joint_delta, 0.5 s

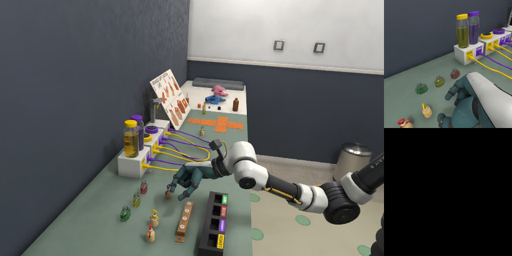R joints 23 15 97 -2 -62 79, 621 -346 90, 61 35 -71, 49 -87 0, 16, tips 16 24 123, 16 68 124, 6 43 73, -10 40 65, -22 39 59. Torso joints 299. Base. Camera 672 343 573, -11 -92 -37, -99 10 5

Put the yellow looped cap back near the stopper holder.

R558464438459455447509t500495501i499507501m500500501r500500502l500500501 B500500500
